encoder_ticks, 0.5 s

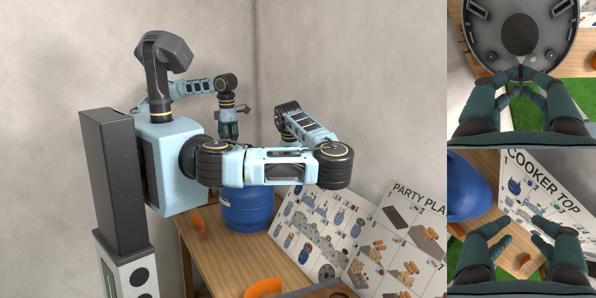R joints 86 46 -76 118 -99 90 -45, 461 -118 992, 25 11 -96, 42 -91 0, 32, tips 19 -24 131, 19 24 131, -19 24 131, -19 -24 131. L joints 111 49 -90 118 109 -98 142, 390 156 1052, 0 1 -100, -30 -95 -1, 0, tips 19 7 131, 19 -10 131, -19 -8 130, -19 8 130. Torso joints 661. Base. Camera -391 -957 1466, 53 79 -31, 82 -57 -5
3031,2576,1185,3385,926,3074,1540,32,19,-24,131,19,24,131,-19,24,131,-19,-24,131,3311,2610,1030,3387,3291,928,3668,0,19,7,131,19,-10,131,-19,-8,130,-19,8,130,661,0,0,2048

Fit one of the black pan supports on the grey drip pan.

3031,2576,1185,3385,926,3074,1540,31,19,-23,132,19,23,131,-19,24,131,-19,-24,131,3294,2616,1020,3401,3271,945,3672,0,19,-7,124,19,14,118,-19,13,118,-19,-12,118,661,0,0,2048
